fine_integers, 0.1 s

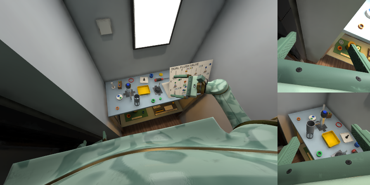R 365 -298 346, 55 73 -41, 82 -40 40, 110. L 209 242 153, 76 20 -61, 25 -97 0, 110. Base. Camera 79 -13 800, 53 -11 -84, -21 -98 0
36493,-29835,34557,-18871,-15587,-15384,11000,20936,24222,15283,-26996,-3460,-13219,11000,0,0,0

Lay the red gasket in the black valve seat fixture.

36614,-29920,34497,-18869,-15576,-15371,11000,21048,24130,15281,-26995,-3446,-13201,11000,930,-1010,780
